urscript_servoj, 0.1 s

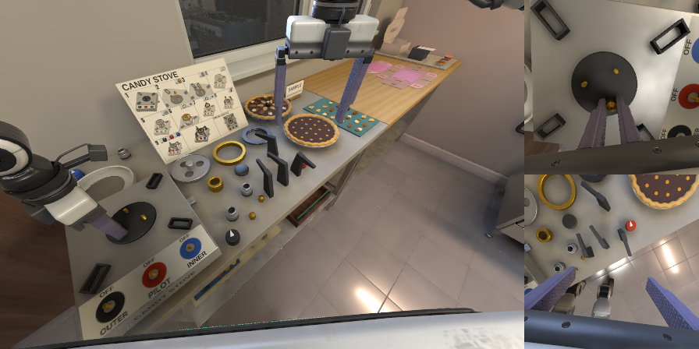R joints 115 27 -92 81 -69 102 -125, 490 -135 282, 0 0 -100, 0 -100 0, 128. L joints 101 79 -103 126 90 -87 -169, 346 333 84, 0 0 -100, -60 -80 0, 18. Torso joints 386. Base. Camera 147 -5 492, 65 -5 -76, -7 -100 0
servoj([2.0063, 0.4728, -1.6125, 1.4081, -1.2092, 1.7845, -2.1744]) # right
rq_move(0) # right
servoj([1.7558, 1.3727, -1.7995, 2.2066, 1.5746, -1.5117, -2.9539]) # left
rq_move(219) # left
set_torso([0.386])
set_base([0.000, 0.000, 0.0000])

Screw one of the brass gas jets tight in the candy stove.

servoj([1.7570, 1.3701, -1.7977, 2.2033, 1.5769, -1.5136, -2.9504]) # left
rq_move(193) # left
set_base([0.000, 0.000, -0.0003])
